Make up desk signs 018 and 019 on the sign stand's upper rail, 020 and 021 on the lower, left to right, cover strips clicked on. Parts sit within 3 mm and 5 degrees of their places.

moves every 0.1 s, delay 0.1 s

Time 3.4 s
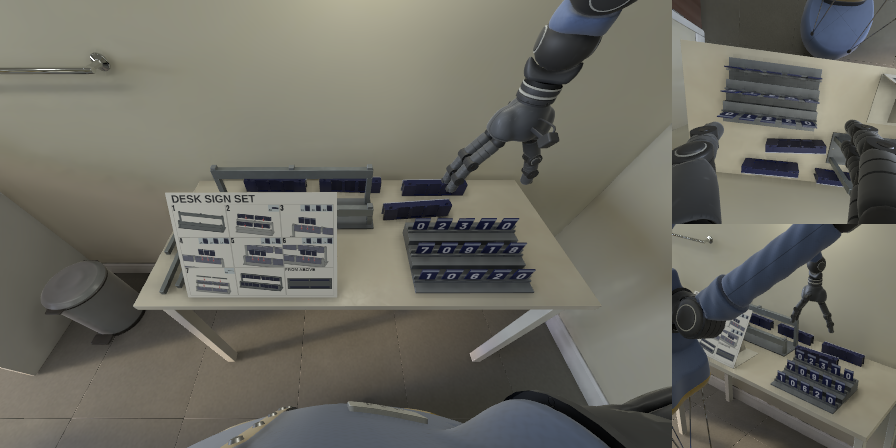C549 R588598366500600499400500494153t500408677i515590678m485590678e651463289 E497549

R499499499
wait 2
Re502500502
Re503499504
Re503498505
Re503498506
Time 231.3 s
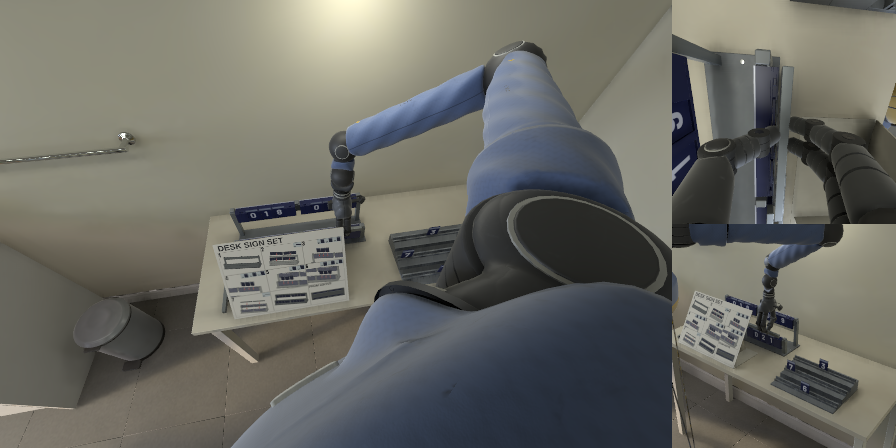C552 R507709402500600493517493402006t500485675i515513678m485513678e595563398 E459552

hold
hold
R499499503
R498500507
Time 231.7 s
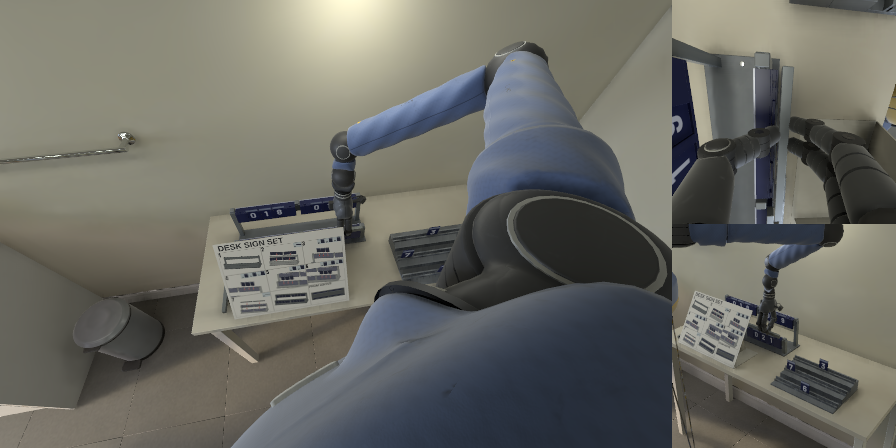C552 R507709402501600493517493402006t500485675i515513678m485513678e596563398 E459552

R498502507
R498503506
R498503503
R499502500
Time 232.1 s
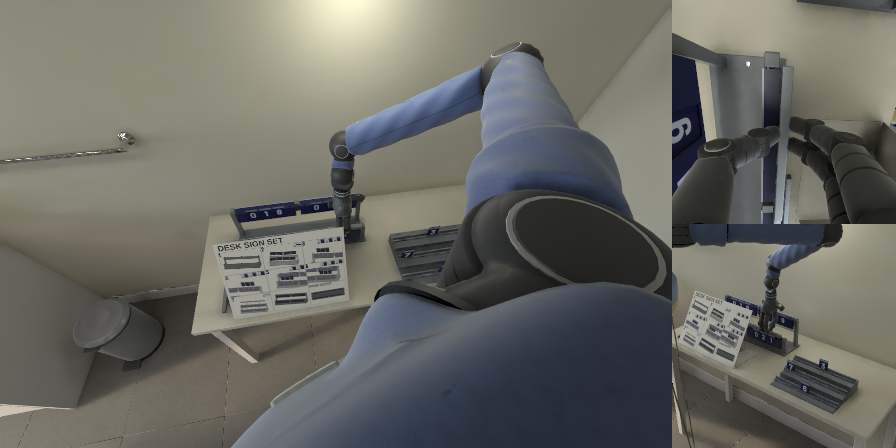C552 R506710406501600493517493402006t500485675i515513678m485513678e595564398 E459552

R500501498
R500501498
R500502499
R500503499
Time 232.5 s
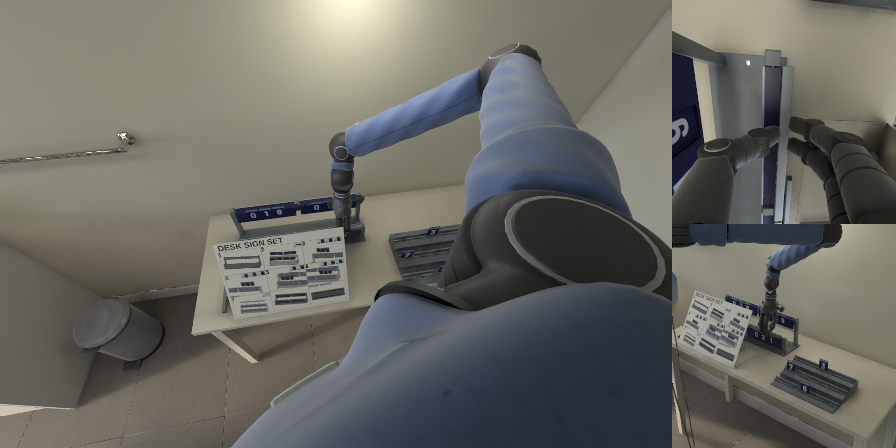C552 R506712406501600493517493402006t500485675i515513678m485513678e594564399 E459552

R500503499
R500503498
hold
hold
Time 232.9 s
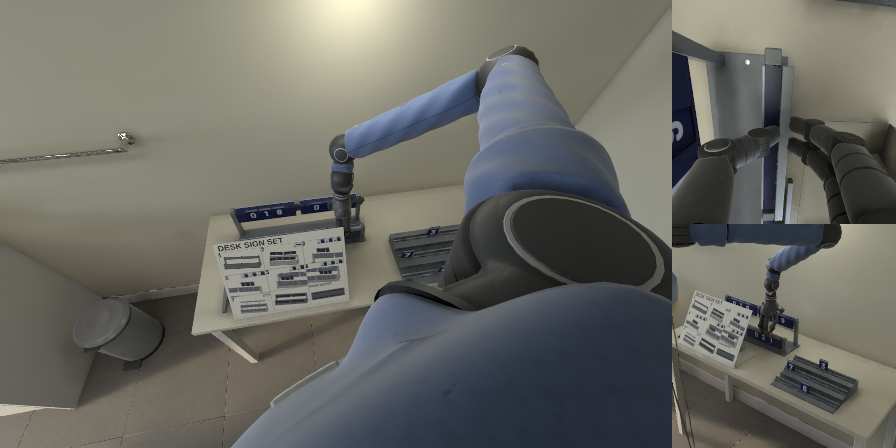C552 R506713406501600493517493402006t500485675i515513678m485513678e593565399 E459552

hold
hold
Rt500527486i500476488m500475488
Rt500513495i500489496m500488496
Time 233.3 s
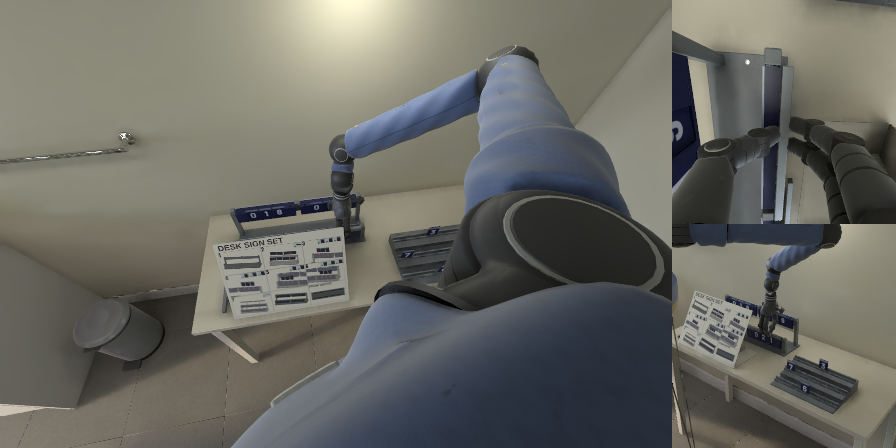C552 R506713406501600494517494402006t500485675i515513678m485513678e593565399 E459552

Rt500499500i500500501m500501500
Rt500498500i500502500m500502500
Rt500497500i500503500m500503500
R500500499t500497500i500503499m500503500
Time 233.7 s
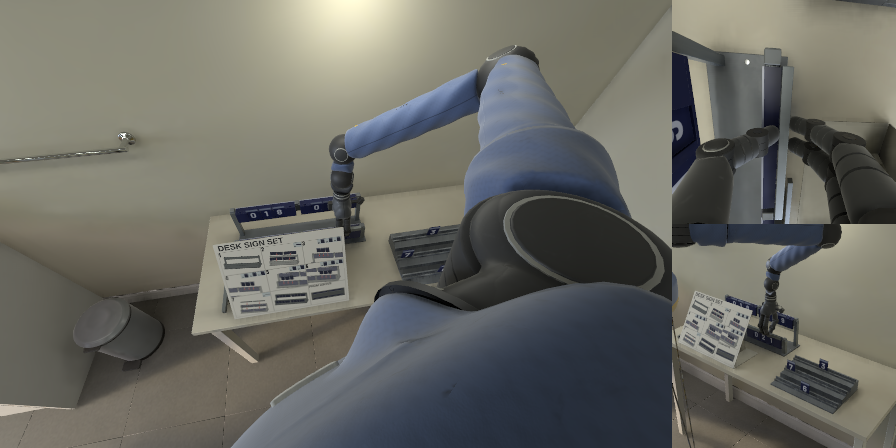C552 R506713406501600494517494402011t500483675i515516679m485516678e593565399 E459552

Rt500497500
Rt500497500
Rt500496501i500501500
R500493498
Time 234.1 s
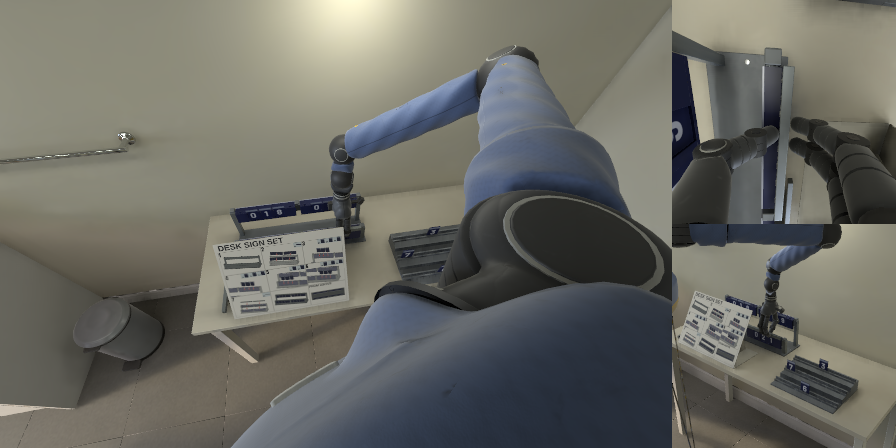C552 R506713406501600493517493402014t500481675i515518678m485518679e593565399 E459552

R500485499t500496502
R496483500501500500500t500499501i500499500m500498499
R490488502502499500500t500499501i500500501m500500499
R482493504503499500500t500503499i500498499m500497499
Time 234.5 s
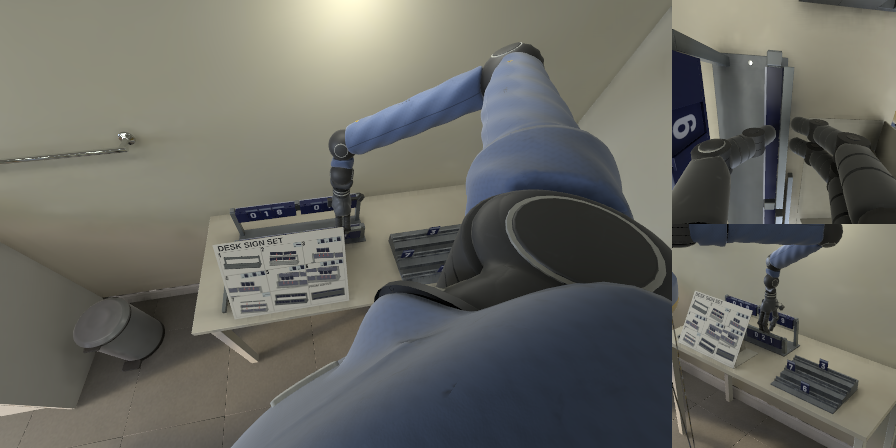C552 R505709406500600494517494402018t500478676i515518678m485518678e595564398 E459552

R477497506504499500500t500509497i500493498m500493498e480500508
R481501505504500500500t500501500i500500499m500501500e484502506
R490505502503500500500t500504499i500497499m500497499e491504503
R498508499t500497502i500504501m500504501e496505501
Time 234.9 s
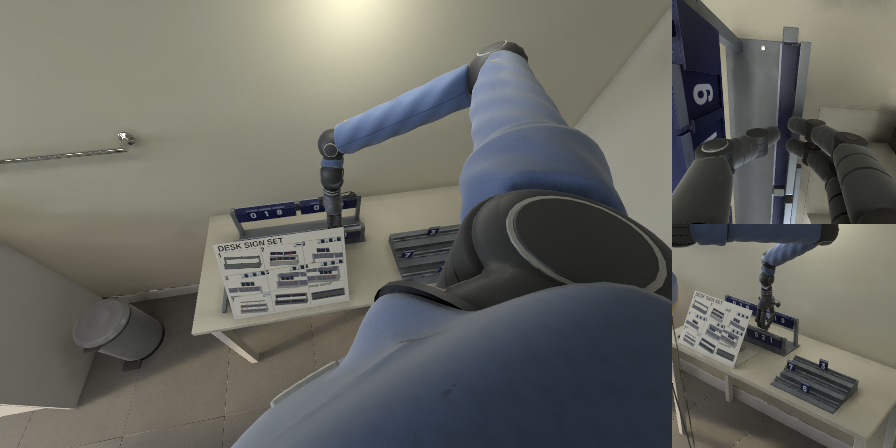C552 R498709409500600499518499402010t500482675i515515677m485515677e588564401 E459552

R500509499m500503501e497504501
R500512500i500505502m500505502
R500515500i500506503m500506503
R499515500i500507504m500507504
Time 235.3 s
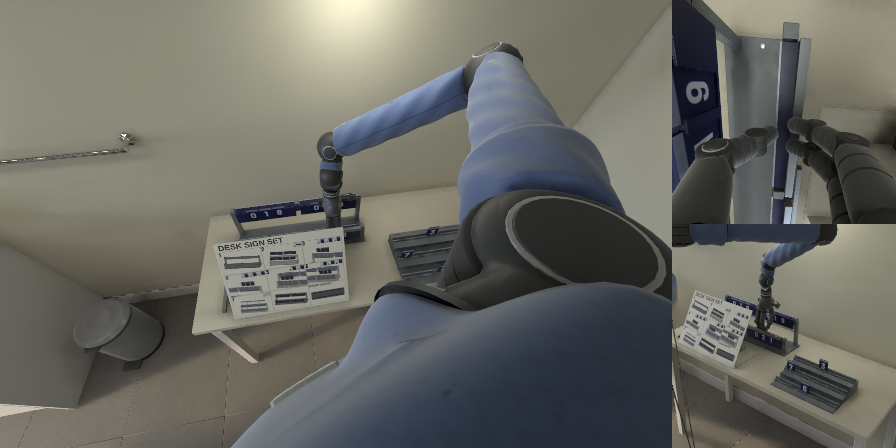C552 R497711410500600499518499402011t500481677i515514675m485514675e586565403 E459552

Ri500508505m500508505
R500514500501500501500i500509506m500509506
R500514500i500510507m500510507
Rm500511507
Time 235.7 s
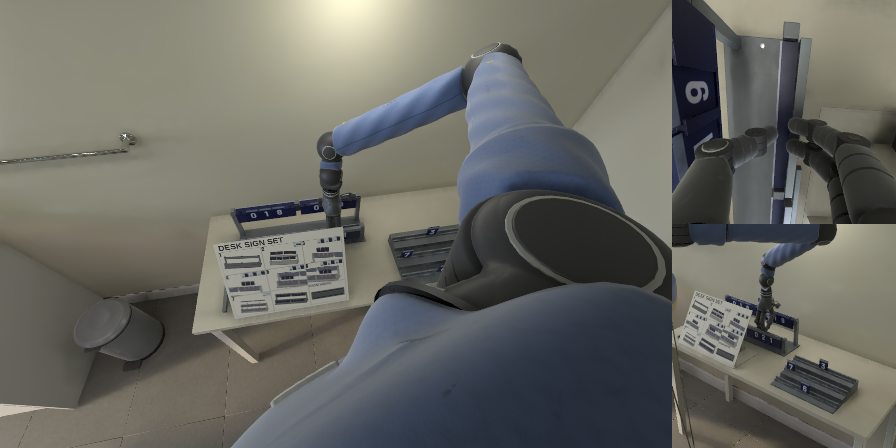C552 R497711411500600499518499402011t500481677i515514674m485514675e585565403 E459552

R500508499i500511508m500511507
R500499499t500497500i500514507m500515507
R497491497t500495500i500517506m500518506
R493484493t500496500i500516504m500516504
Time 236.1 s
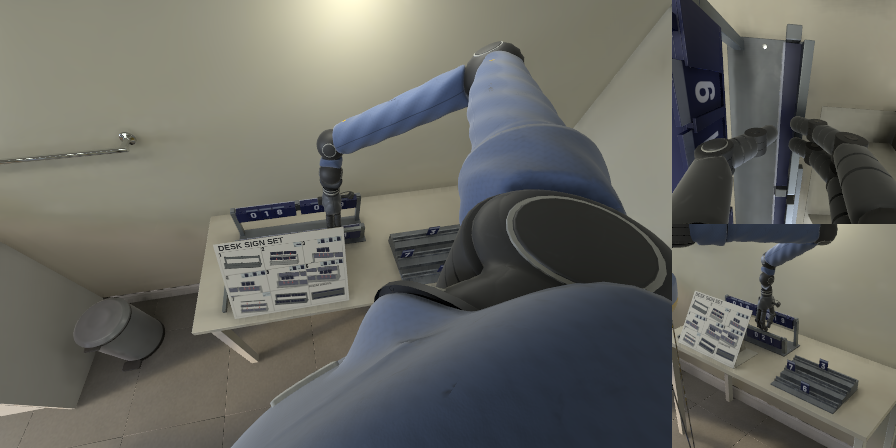C552 R497709410500600499518499402018t500479677i515520680m485520680e586564402 E459552

R485480488501497501500i500508500m500507500
R475481484501494500500i500495497m500495497e481493507
R465488481501489499500i500492496m500491496
R457493481500484499500i500492497
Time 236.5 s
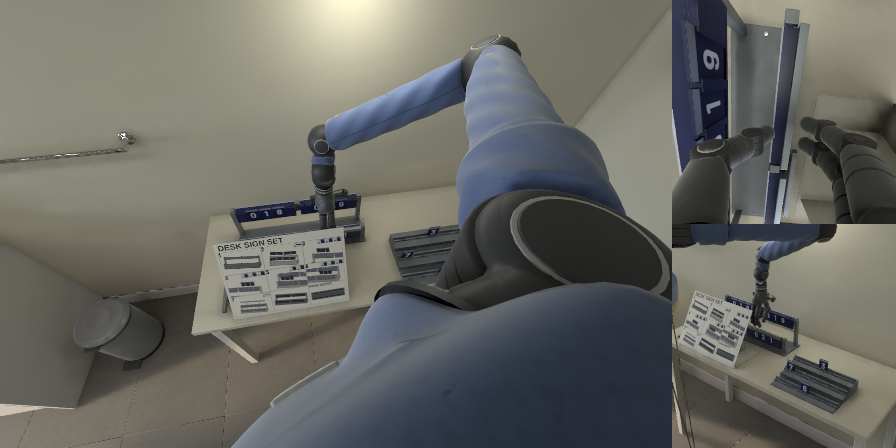C552 R488702405500600500524500403030t500476677i515529681m485529681e583562403 E459552

R453497480500479500500
R451499479500476500500m500498499e451502510
R450500478500474500500e447499509
R449501478500473500500
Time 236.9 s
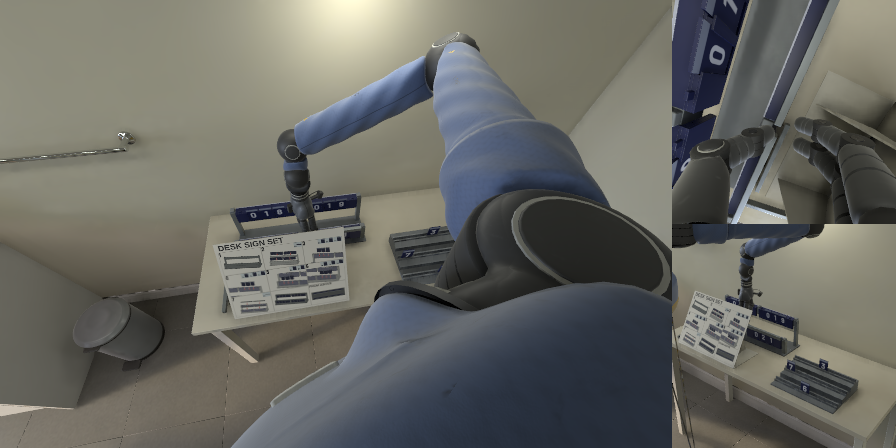C552 R469701397500600500554500416025t500476677i515523678m485523678e564562407 E459552

R449503478500472500500
R449505478500471500500
R449508480500472500500e443505499
R450512481500472500500e441506496
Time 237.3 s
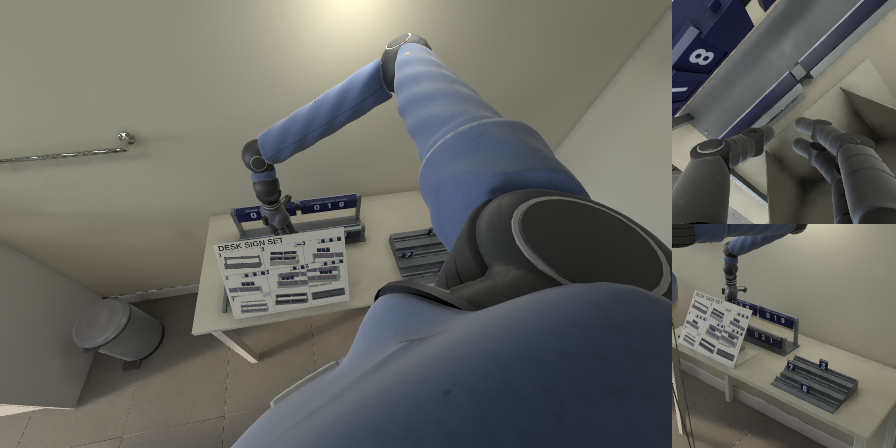C552 R447704388501600500584499445024t500476677i515523678m485523678e540563409 E459552

R452517482500474500500e442510493
R454521483500476500500e447512491
R454524484501477500500
R454524485501478501500
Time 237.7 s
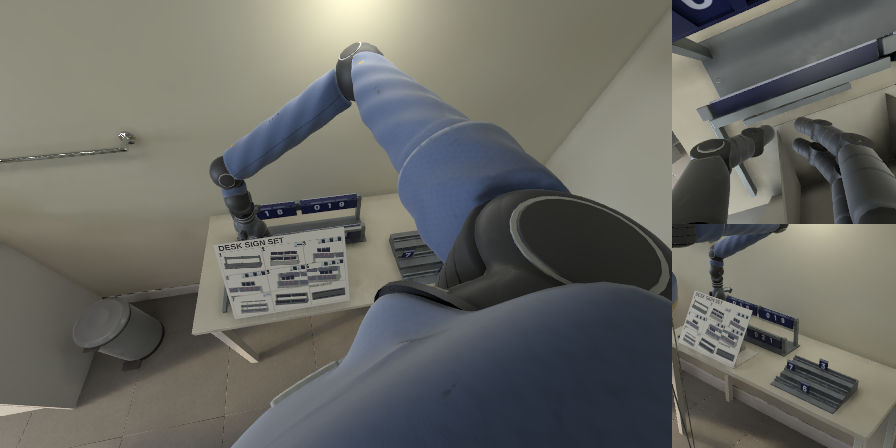C552 R427712381502600499598498481024t500476677i515523678m485523678e515566406 E459552

R454523484500480501500
R454520485500482501500
R455518489501486500500
R458517494501490500500
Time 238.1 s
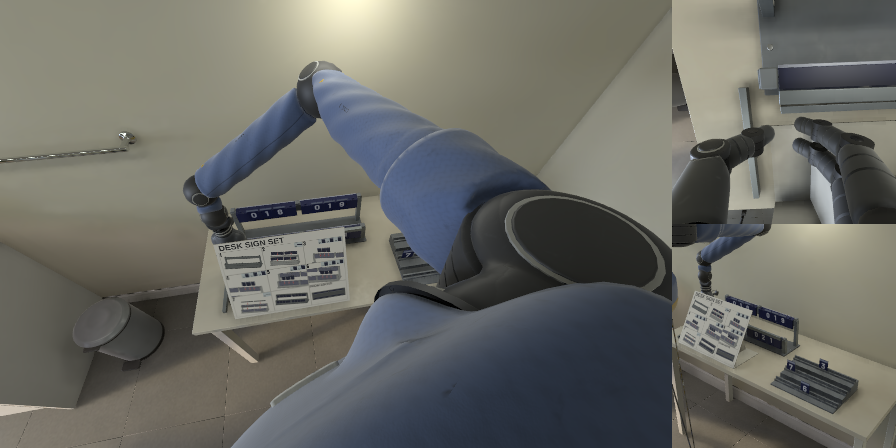C552 R407722376502600500600498510024t500476677i515523678m485523678e493572399 E459552

R465513498500494501500
R475509500500497501500
R486504501
hold
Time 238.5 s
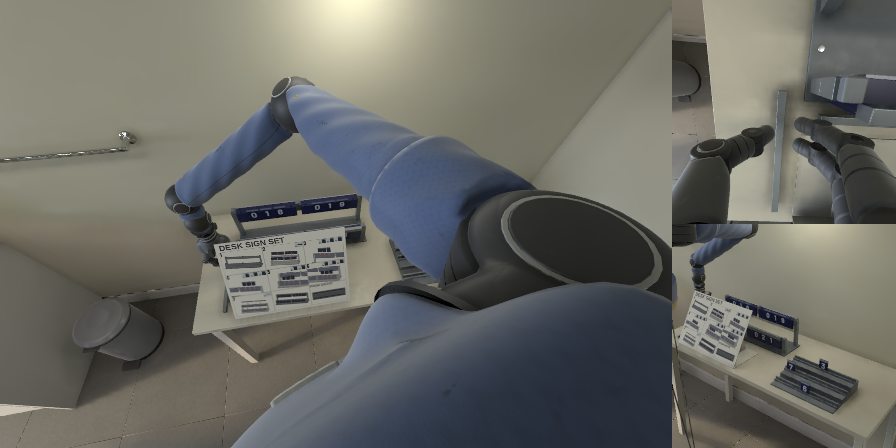C552 R395728375503600499598497518024t500476677i515523678m485523678e479577392 E459552

hold
R500503499
R499509499
R499512499e494508495
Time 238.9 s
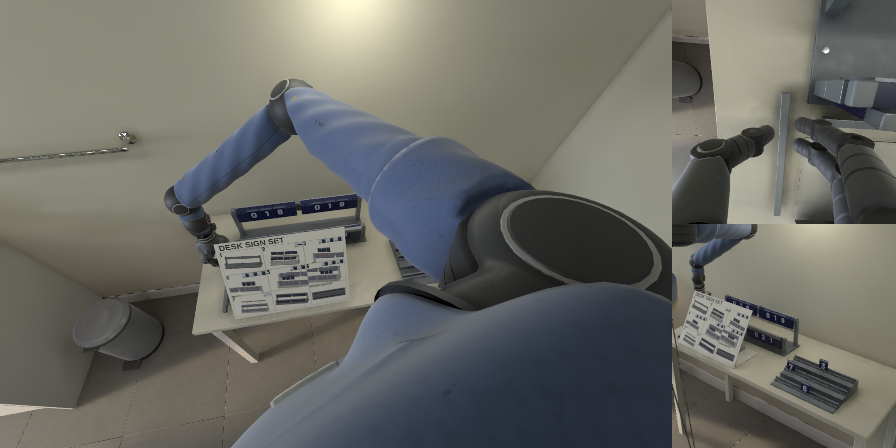C552 R393730376502600500598498518024t500476677i515523678m485523678e477578391 E459552

R499510499t500504500i500495500m500496500
R499509500t500505500i500494500m500495500
R500508499t500505500m500495500
R500505499t500505500i500494500m500495500
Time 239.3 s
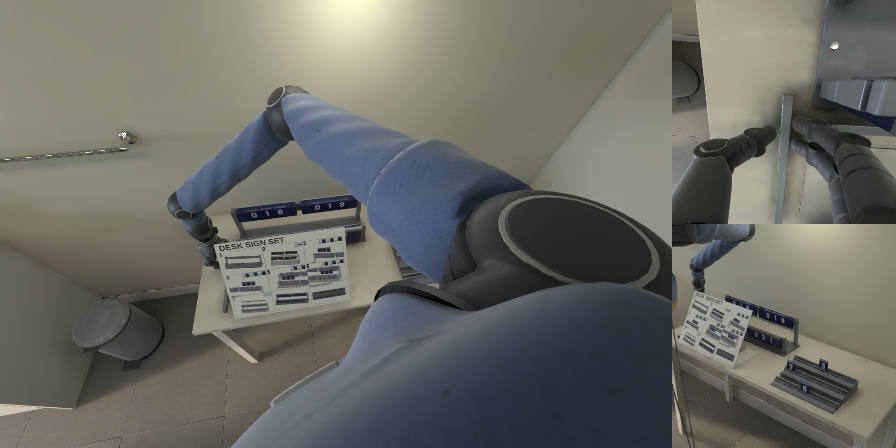C552 R393735376503600500598498518017t500480677i515519678m485519678e476581390 E459552

Rt500505500i500494500m500495500
Rt500505500i500494500m500495500
Rt500500499i500499499m500495500
Rt500507497i500493497m500495498
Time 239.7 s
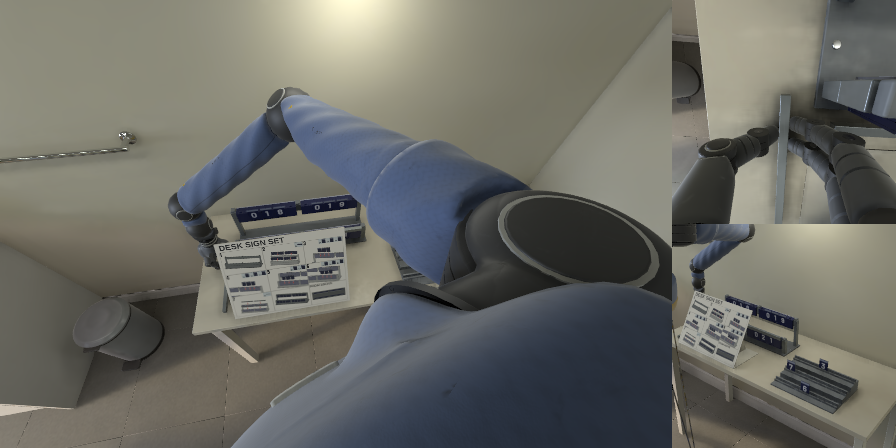C552 R392735376502600500598498518010t500483677i515515679m485515679e475582390 E459552

Rt500520490i500484492m500485493
Rt500532483i500475488m500477488
Rt500534481i500473487m500475487
R501498499
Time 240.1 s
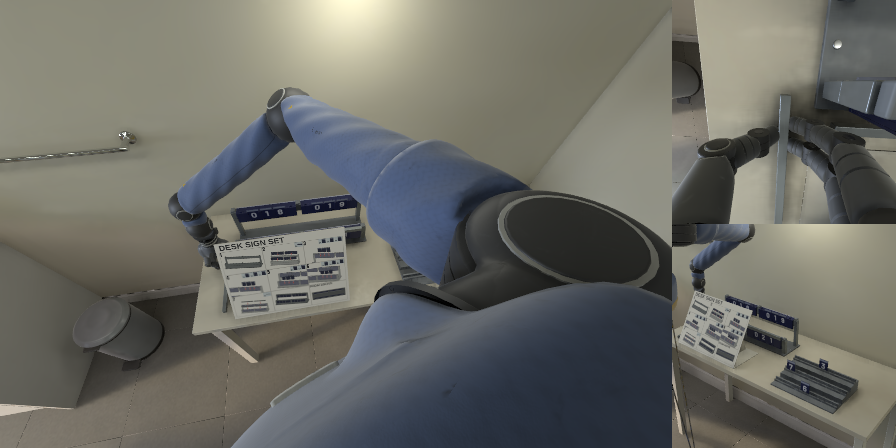C552 R392736376502600500598498518007t500485676i515513678m485514678e475582389 E459552

R501490499t500532482
R501479499500501500500
R499466499500503500500
R499458500500506500500
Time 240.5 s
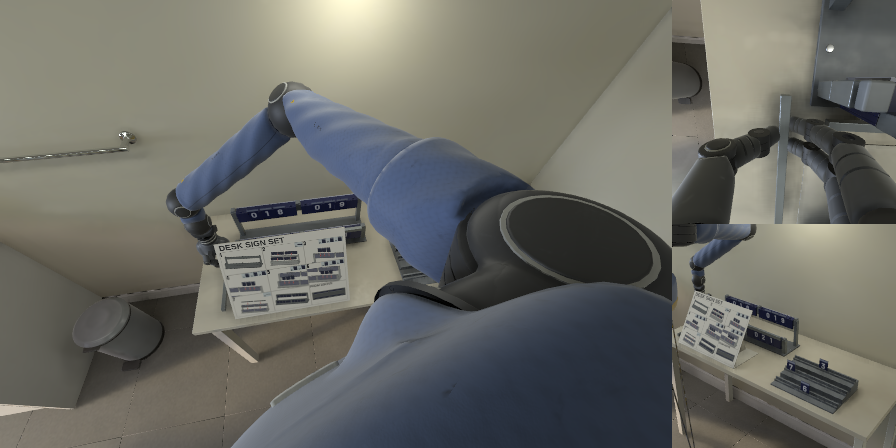C552 R393730376502600500599498516006t500485675i515513678m485514678e477580391 E459552

R502456502500511500500
R506458507500517500500
R514462512499523499500
R521463517498528499500
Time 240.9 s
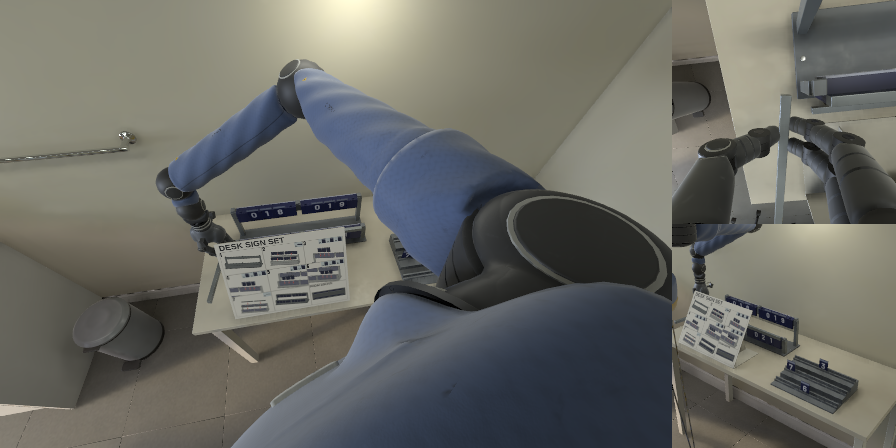C552 R394712378501600500600499496006t500485675i515513678m485514678e483570396 E459552

R528468519498530499500e535489515
R531473521499531499500
R534477522499532499500
R535480522498532499500
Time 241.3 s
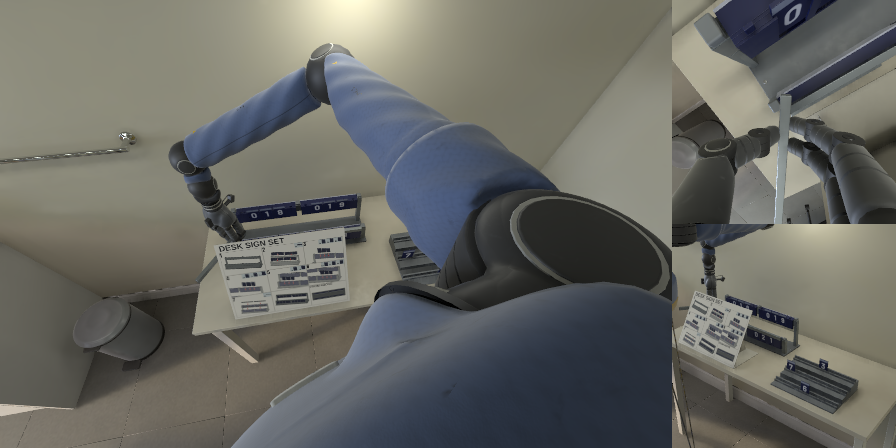C552 R406700387501600498588498453006t500485675i515513678m485514678e498565402 E459552

R537482523498532499500
R538483524499531499500
R541484526499530498500e544497507
R541485527498529498500e542494506
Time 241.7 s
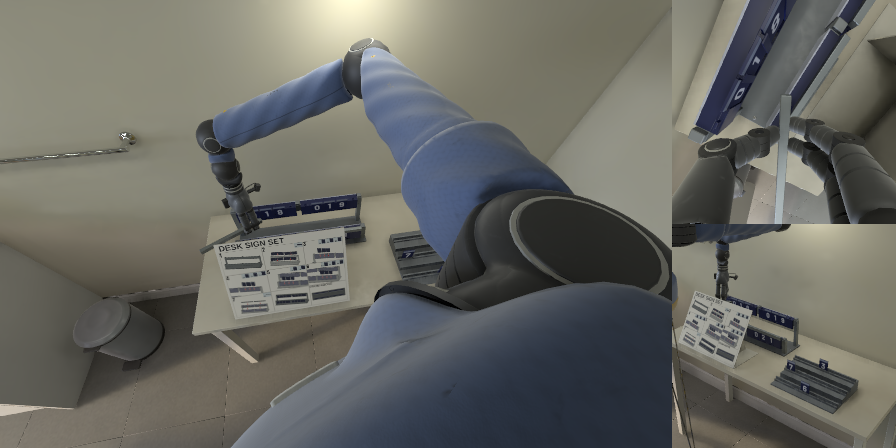C552 R422693397500600496557497418006t500485675i515513678m485514678e518565407 E459552

R539488526498525499500
R536492525499520499500
R533494527500515499500
R531498526500511499500
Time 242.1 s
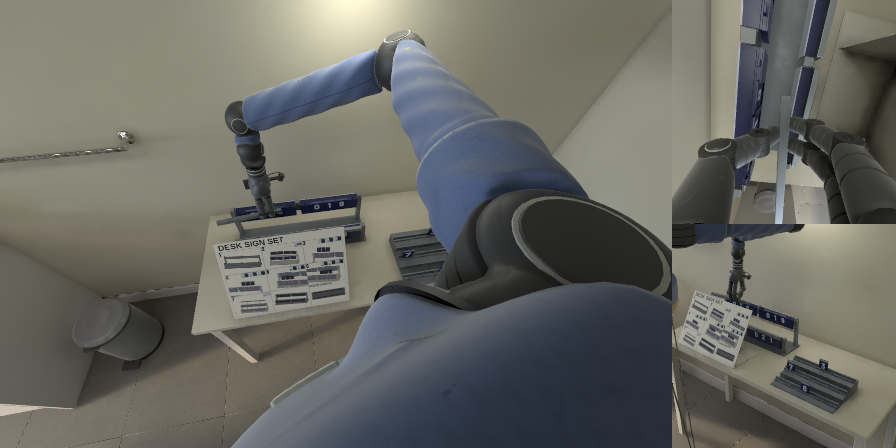C552 R438688409500600494525494403006t500485675i515513678m485514678e537562409 E459552

R525500521500506499500
R517500514500503499500
R508499506
hold
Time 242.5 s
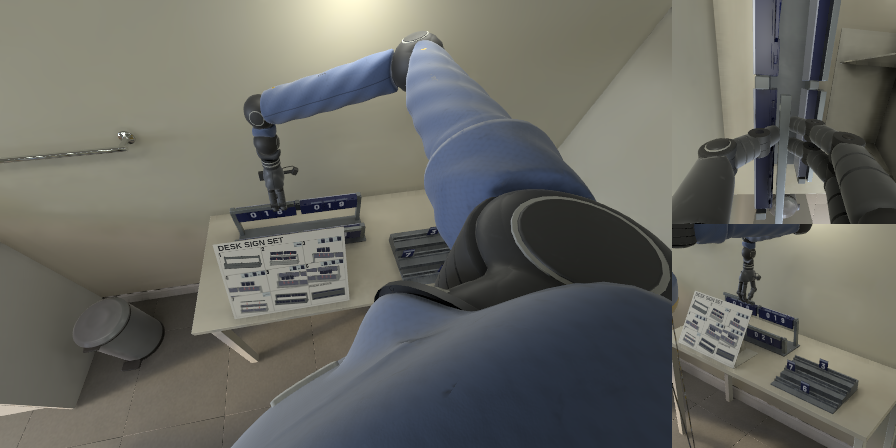C552 R448688418500600494516494402006t500485675i515513678m485514678e546562409 E459552

hold
hold
hold
R500499502
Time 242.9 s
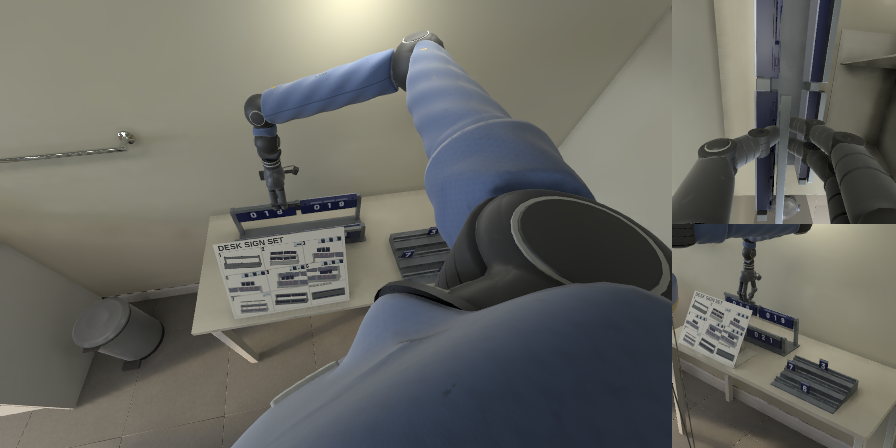C552 R448688418500600494517494402006t500485675i515513678m485514678e547562409 E459552

R499500505500501501500
R499502506
R499503505
R499502502
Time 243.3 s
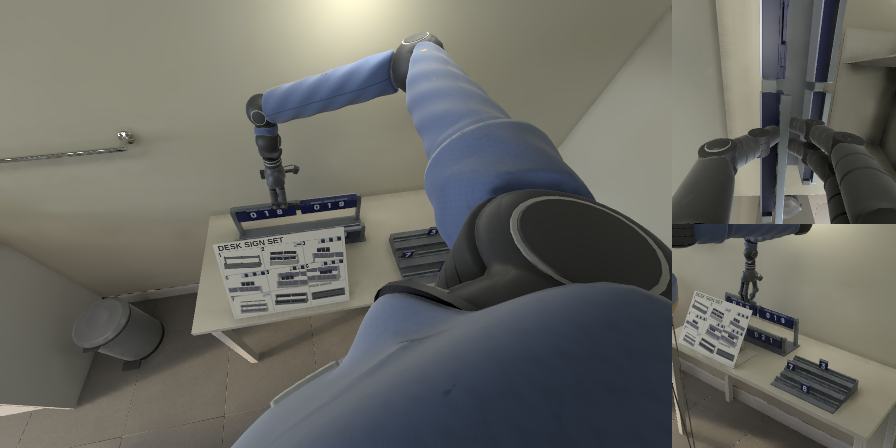C552 R448689420500600493516494401006t500485675i515513678m485514678e547562409 E459552

R499501500e497500500
R500501499t500531483m500474487
R500502498
R500503498
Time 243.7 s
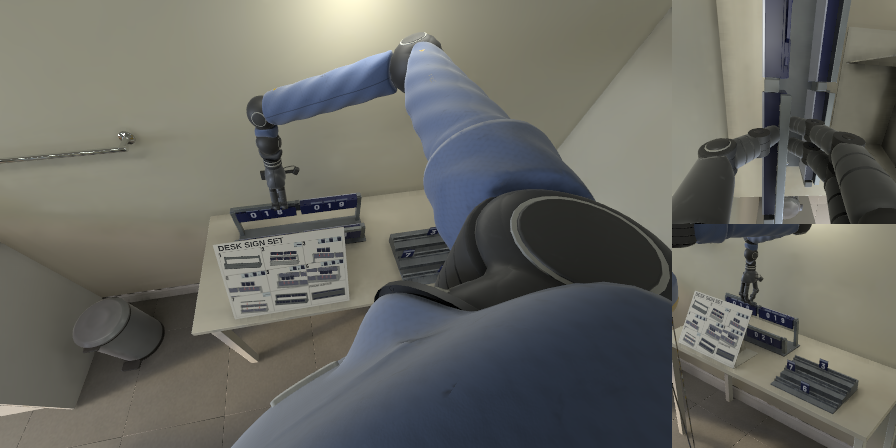C552 R448691421500600494516494401006t500485675i515513678m485514678e546562409 E459552

R500502499
R500502499
R500502498
R500501498
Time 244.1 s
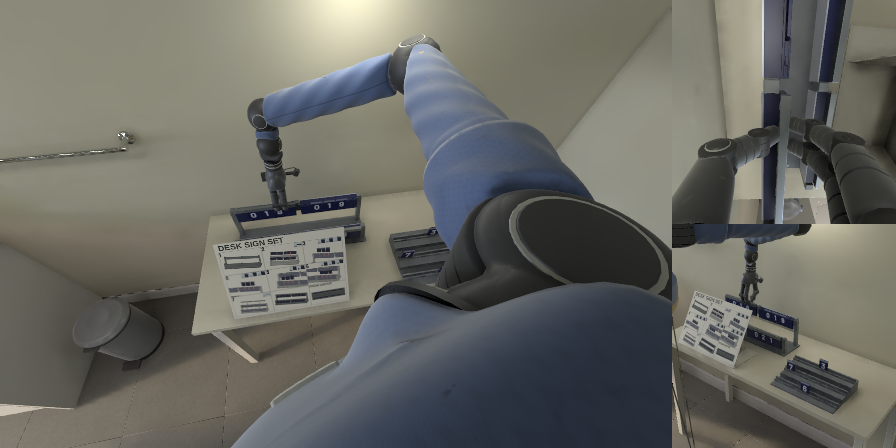C552 R448693421500600494516494401006t500485676i515513678m485513678e545563409 E459552

hold
hold
Rt500517493i500486495m500486494
Rt500501500i500499500m500499500
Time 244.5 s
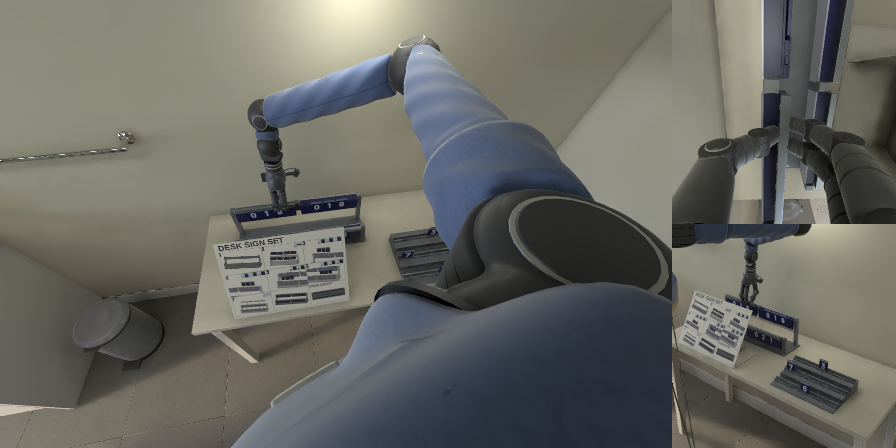C552 R448693421500600494516494401006t500485676i515513678m485514678e545564409 E459552

Rt500498500i500501500m500501500
Rt500497500i500502500m500502500
Rt500497499i500503499m500503499
Rt500497500
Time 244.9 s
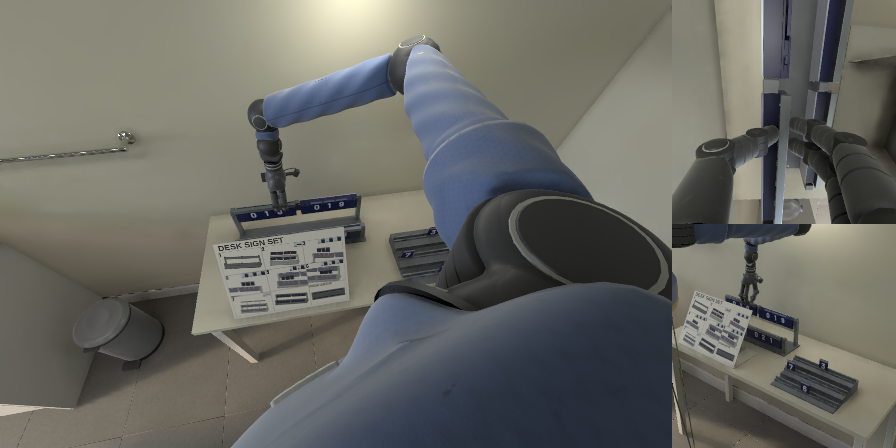C552 R448693421500600494516494401011t500482676i515516678m485516678e545564409 E459552

hold
Rm500501500
R500495499t500498501
R500487499t500497501
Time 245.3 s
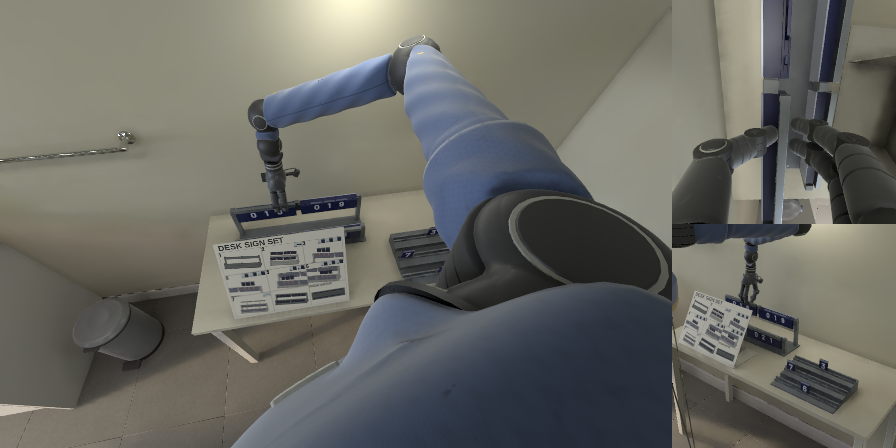C552 R448693421500600494516494401015t500481675i515518678m485518677e545564409 E459552

R497483499t500500501i500499500m500499500
R491485499t500506498i500495498m500495498
R481492500502500500500t500502500i500499500m500499500
R471496501503499499500t500508497i500494498m500494498
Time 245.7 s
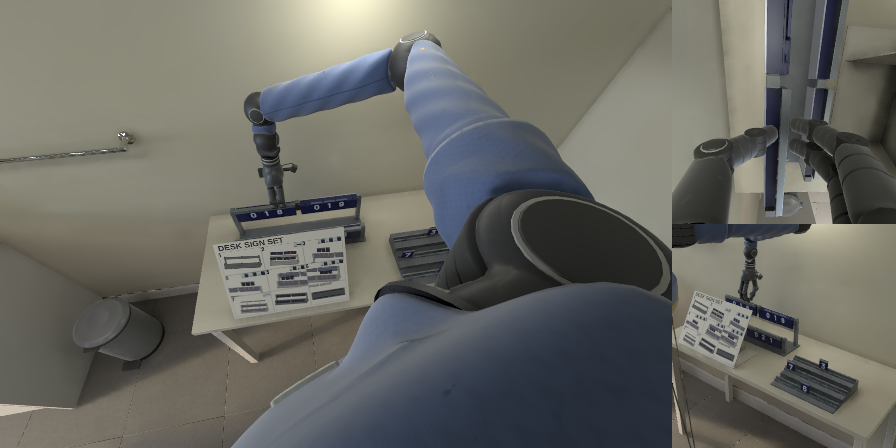C552 R445688421499600494516494401011t500482675i515516677m485516677e545562409 E459552

R468499502504499499500t500498502i500503502m500503502
R469499502504499500500i500503501
R479501501
R490504500502500500500e485502499
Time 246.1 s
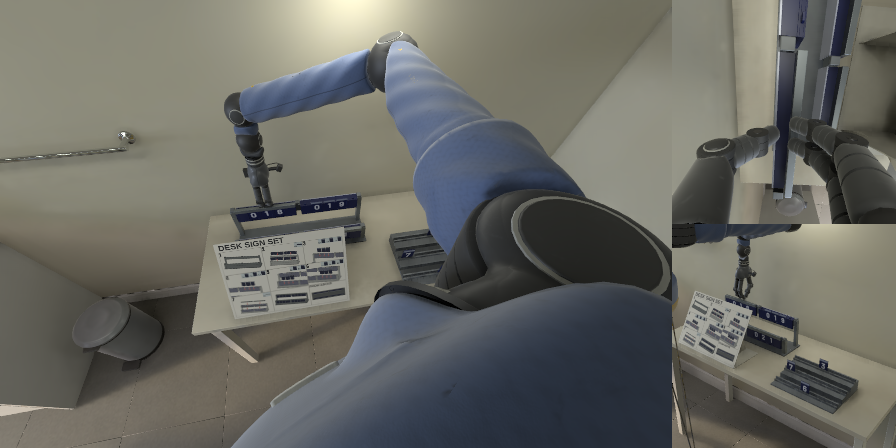C552 R432688423500600499517499402013t500482677i515517678m485517678e533562409 E459552

R497508499t500499500
R499509498
R499512498
R499515500i500502502
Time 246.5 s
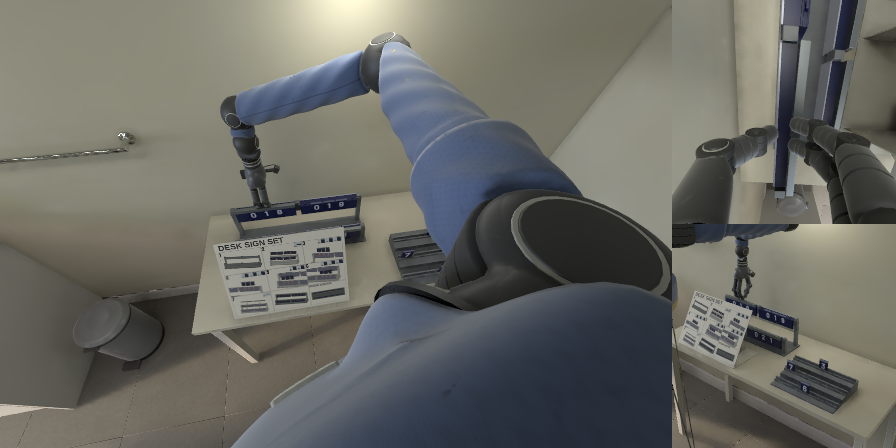C552 R430690423500600499517499402013t500481677i515516676m485516677e529562410 E459552

R499515500m500503502
R499515500i500504503m500504503
Ri500504504
Ri500505504m500505504
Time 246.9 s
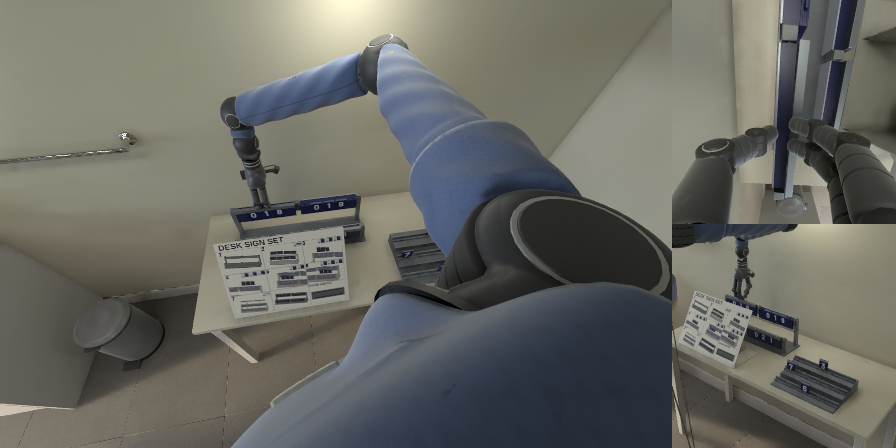C552 R430690424501600499517499402013t500481677i515516676m485516676e527563410 E459552

Ri500505505
R499510500i500506505m500506505
R499501499
R499493497502499501500t500505500i500499502m500499502
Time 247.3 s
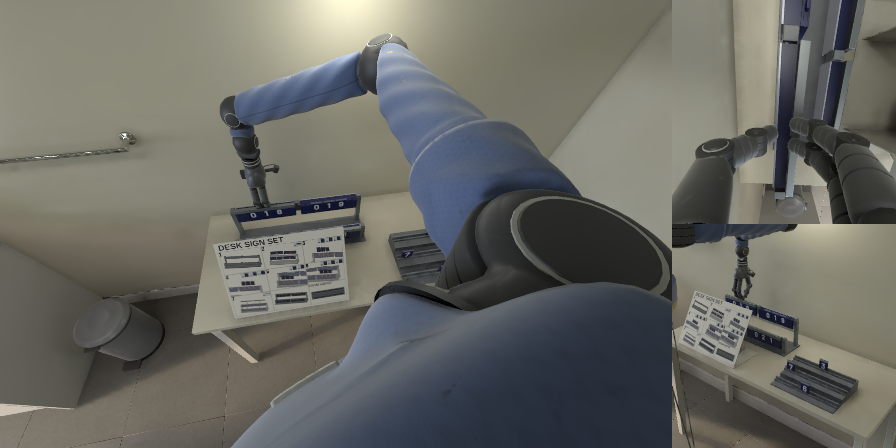C552 R430689424501600498517498402014t500481677i515517677m485517677e527563410 E459552

R499486492i500495500m500495500
R497483484501497501500t500505500i500492499m500492499
R495485474501493501500t500505500i500493499m500492499
R492494467501488500500t500505500i500494500m500494500
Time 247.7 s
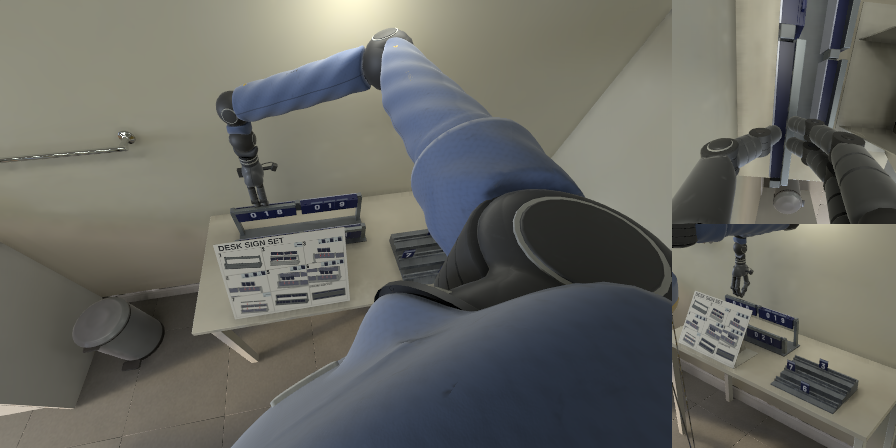C552 R430685419500600500521500402005t500486677i515513678m485513679e530560408 E459552

R490503462500482500500t500505500i500495500m500495500e485500499
R487512459500477500500t500504498i500496498m500496498
R486519457500473500500t500514493i500488495m500488495
R485525456500471500500t500525486i500480490m500480490
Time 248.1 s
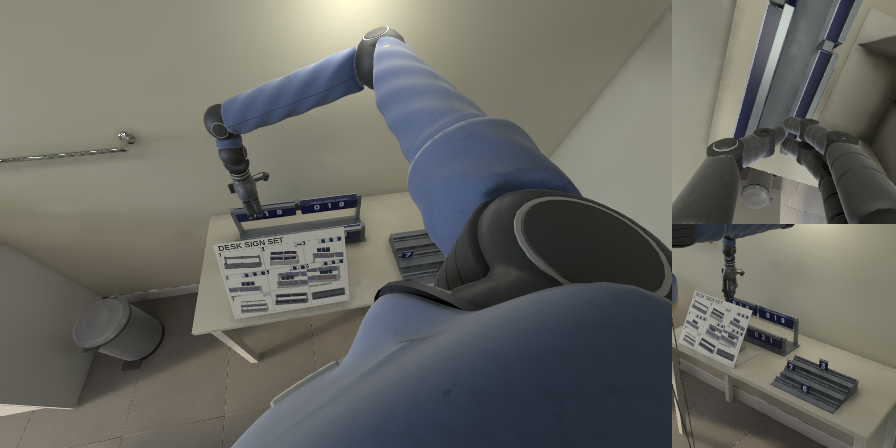C552 R425688404500600500548500412000t500491676i515507677m485507678e525560409 E459552

R485528457500470500500t500531481i500475487m500475487
R484532459500470500500t500524486i500481490m500480490
R484536463500470500500t500518490i500486493m500485493e469517492
R484537470500473500500t500512493i500491495m500490495e469517491
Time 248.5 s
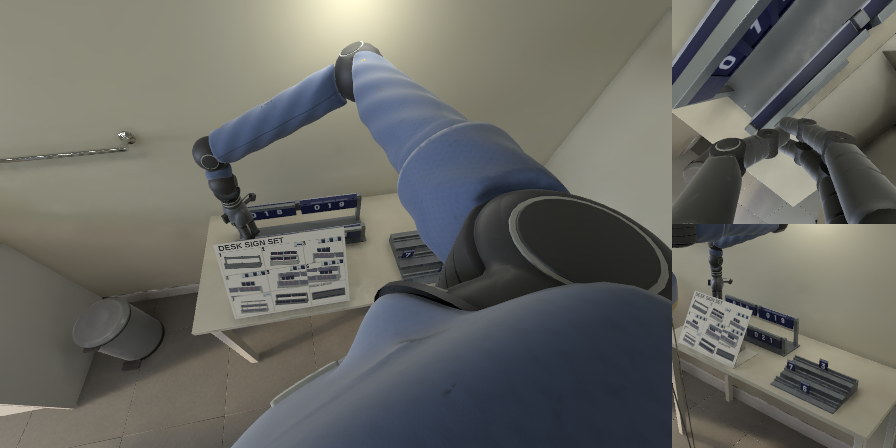C552 R418701386500600500582500442000t500496674i515503676m485503676e514566406 E459552

R485537477500478500500t500506496i500495498m500495497e474518491
R486537485500482501500t500500499i500499500m500499500
R486536493500486501500t500496501i500503501m500503501
R488533499500491501500i500503501
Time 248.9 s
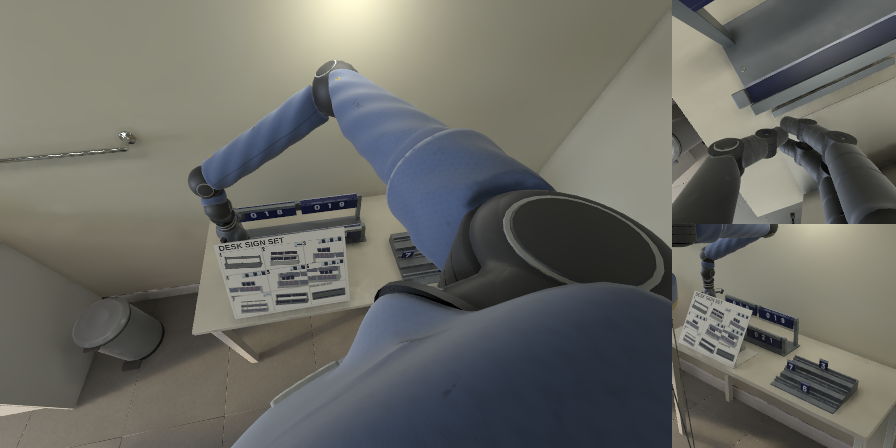C552 R412718378501600500596499471000t500494674i515504677m485504677e501573402 E459552

R490524501500495501500
R495514501
R498504500
Rt500512494i500491496m500491496
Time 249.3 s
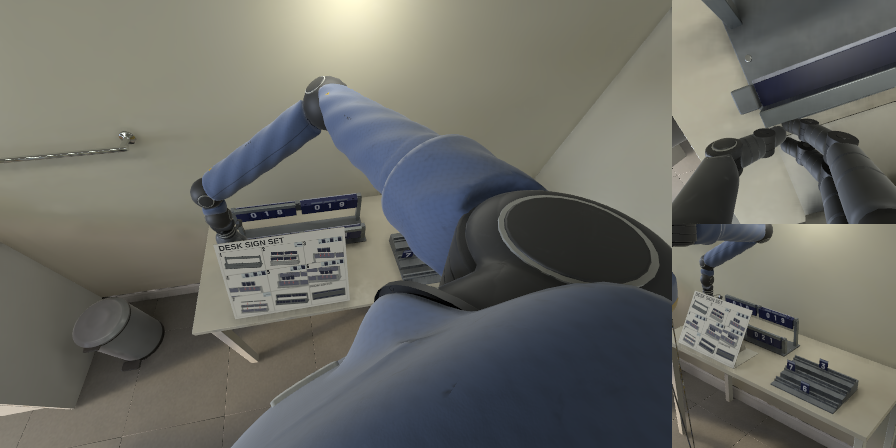C552 R409728379500600499597499477000t500491675i515507677m485507677e496580399 E459552

Rt500523486i500481490m500481490
Rt500529481i500476487m500476487
R497498497501501500500t500524485i500481489m500481489
R492497495501504500500t500509494i500494496m500494496
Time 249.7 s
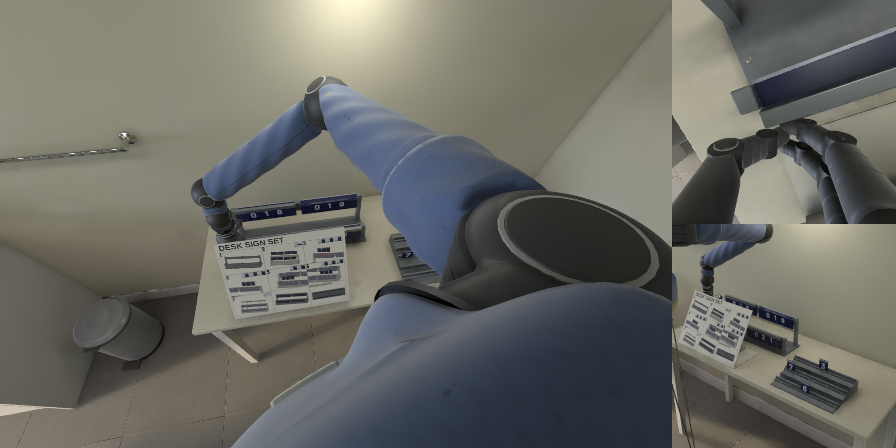C552 R409728379500600500597500477000t500496673i515503676m485503676e496580399 E459552

R486495492500508500500t500492501i500508501m500509501
R482494491499513500500t500485503i500513503m500514503
R479495490499518500500i500512503
R477496490500523499500t500491503m500508502
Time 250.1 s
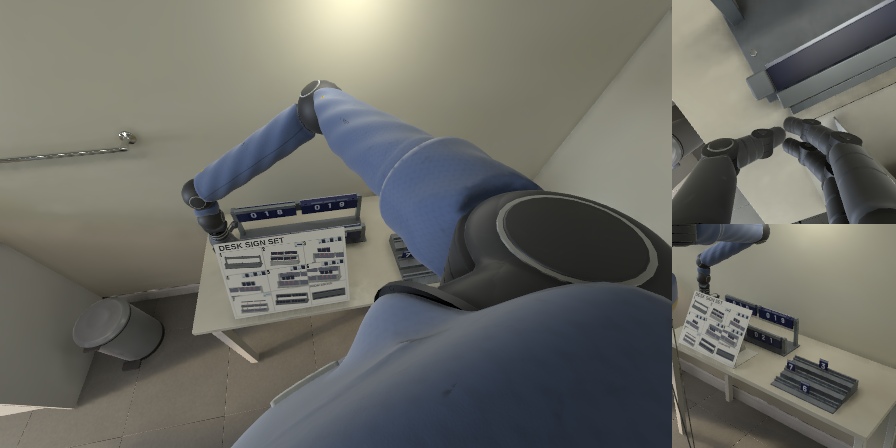C552 R402726376500600499593500463002t500487674i515511677m485512677e492582398 E459552

R477497491500526499500i500503501
R477498491500529500500t500500501m500499500e485513490
R478500491499530500500m500499500e484514489
R478500492499530499500t500501501i500499500
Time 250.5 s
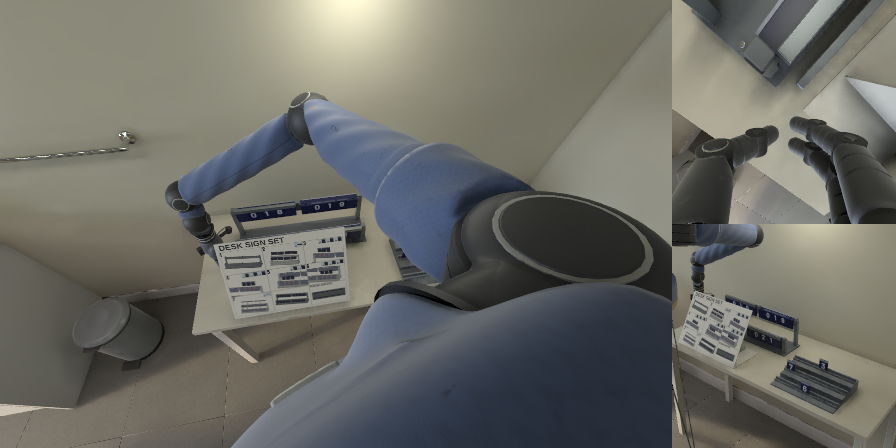C552 R393726372500600498571499429012t500482676i515516679m485516678e486587394 E459552

R478501492500529499500t500501500
R478502492500528499500t500501500
R477501492500524500500t500501500m500499500
R478501492500519500500t500501500i500499500
